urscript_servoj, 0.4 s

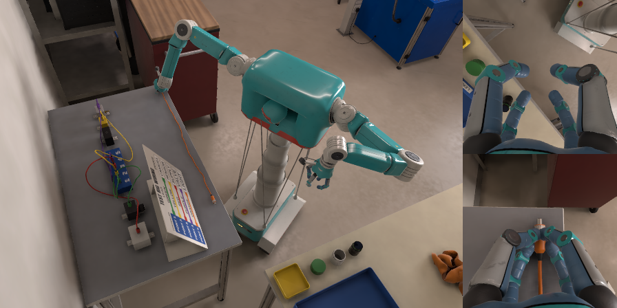R joints 31 107 -90 102 58 -60 -77, 122 -754 21, -33 -59 -74, -37 80 -47, 10, tips 0 -6 123, 6 0 124, 0 17 122, -17 0 123. L joints 61 84 -34 128 -72 97 -45, 344 307 271, 6 -11 -99, -29 -95 9, 39, tips 0 26 123, 26 0 123, 0 -26 123, -26 0 123. Torso joints 489. Base. Camera 1212 445 1419, -53 -32 -78, -58 81 6
servoj([0.5372, 1.8684, -1.5733, 1.7852, 1.0067, -1.0386, -1.3408]) # right
rq_move(235) # right
set_thumb([0.000, -0.006, 0.123]) # right
set_index([0.006, 0.000, 0.124]) # right
set_middle([0.000, 0.017, 0.122]) # right
set_ring([-0.017, 0.000, 0.123]) # right
servoj([1.0681, 1.4714, -0.6013, 2.2352, -1.2595, 1.6850, -0.7885]) # left
rq_move(177) # left
set_thumb([0.000, 0.026, 0.123]) # left
set_index([0.026, 0.000, 0.123]) # left
set_middle([0.000, -0.026, 0.123]) # left
set_ring([-0.026, 0.000, 0.123]) # left
set_torso([0.489])
set_base([0.000, 0.000, 0.0000])

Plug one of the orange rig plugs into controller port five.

servoj([0.5512, 1.9299, -1.5535, 1.8256, 1.0362, -1.0544, -1.3811]) # right
rq_move(255) # right
set_thumb([0.000, 0.002, 0.118]) # right
set_index([-0.011, 0.000, 0.114]) # right
set_middle([0.000, 0.005, 0.117]) # right
set_ring([-0.004, 0.000, 0.117]) # right
servoj([1.0690, 1.4705, -0.6017, 2.2350, -1.2597, 1.6856, -0.7877]) # left
rq_move(176) # left
set_base([0.000, 0.000, 0.0003])
